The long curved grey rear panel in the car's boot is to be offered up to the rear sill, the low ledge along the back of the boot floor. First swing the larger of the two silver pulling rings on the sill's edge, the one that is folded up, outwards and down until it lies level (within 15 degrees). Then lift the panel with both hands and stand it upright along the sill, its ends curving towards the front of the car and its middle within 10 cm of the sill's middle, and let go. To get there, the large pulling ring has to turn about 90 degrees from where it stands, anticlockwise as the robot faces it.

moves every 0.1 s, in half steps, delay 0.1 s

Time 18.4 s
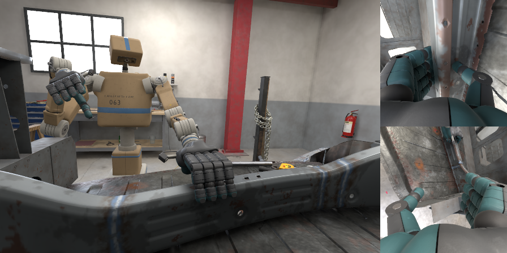C511 R390513431560561448496438422103t500434680i543563683m514563683r486563683l457563683e324548484 L518564358530550419481586547038t500536680i543472683m514472683r486472683l457472683e480529494

Lt500495500i500505500m500505500r500505500l500505500
Lt500495500i500505500m500505500r500505500l500505500
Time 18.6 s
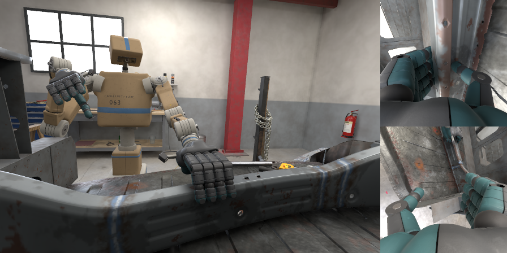C511 R390513431560561448496438422103t500434680i543563683m514563683r486563683l457563683e324548484 L518564358530550419481586547032t500533680i543475683m514475683r486475683l457475683e480529494

Lt500495500i500505500m500505500r500505500l500505500
Lt500495500i500505500m500505500r500505500l500505500
